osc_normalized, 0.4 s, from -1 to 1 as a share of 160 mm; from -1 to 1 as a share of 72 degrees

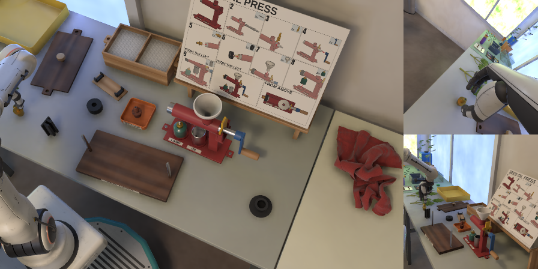R 313 436 95, 0 0 -100, -26 97 0, 48, tips 21 32 177, 33 101 178, 9 101 178, -14 57 94, -30 55 85. Base. Camera 127 -539 1307, 36 29 -89, 62 -78 0

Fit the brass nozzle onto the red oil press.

[-0.006, 0.001, -0.011, -0.002, 0.002, 0.003, 0.30, 0.000, 0.000, 0.000, 0.000, 0.000, 0.000, 0.000, 0.000, 0.000, 0.000, 0.000, 0.000, 0.000, 0.000, 0.000, 0.000, 0.000, 0.000]
